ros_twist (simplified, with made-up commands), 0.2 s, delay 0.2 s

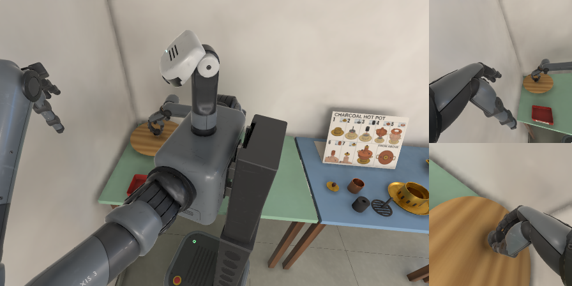R 506 -401 851, -1 -1 -100, 97 23 -1, 26, tips 16 25 123, 25 68 124, 6 67 125, -13 42 57. L 360 149 1381, 0 -33 -94, -76 61 -21, 96, tips 17 13 122, 29 -106 123, 6 -107 125, -18 -107 121. Base. Camera -117 413 1678, 23 -70 -68, -93 -35 5

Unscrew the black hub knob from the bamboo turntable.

right_twist: {linear: {x: 0.000, y: 0.003, z: 0.009}, angular: {x: 0.02, y: -0.02, z: 1.16}}
right_gripper: {position: 0.011}
right_thumb: {thumb_x: 0.000, thumb_y: 0.000, thumb_z: 0.000}
right_index: {index_x: 0.000, index_y: 0.000, index_z: 0.000}
right_middle: {middle_x: 0.000, middle_y: 0.000, middle_z: 0.000}
right_ring: {ring_x: 0.000, ring_y: 0.000, ring_z: 0.000}
left_twist: {linear: {x: 0.000, y: 0.000, z: 0.000}, angular: {x: 0.00, y: 0.00, z: 0.00}}
left_gripper: {position: 0.096}
left_thumb: {thumb_x: 0.000, thumb_y: 0.000, thumb_z: 0.000}
left_index: {index_x: 0.000, index_y: 0.000, index_z: 0.000}
left_middle: {middle_x: 0.000, middle_y: 0.000, middle_z: 0.000}
left_ring: {ring_x: 0.000, ring_y: 0.000, ring_z: 0.000}
cmd_vel: {linear: {x: 0.000, y: 0.000}, angular: {z: 0.00}}
